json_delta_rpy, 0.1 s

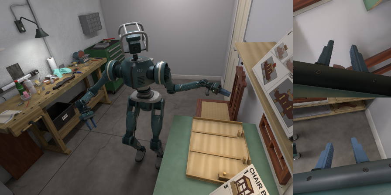R 450 -246 898, 34 56 -75, 93 -10 35, 41. L -31 715 993, 34 91 -24, -59 1 -81, 38. Base. Camera 1164 515 1713, -78 -32 -54, -31 94 -10

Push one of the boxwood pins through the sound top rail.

{"base": {"forward": 15.8, "left": -1.2, "turn_left": -2.1}}
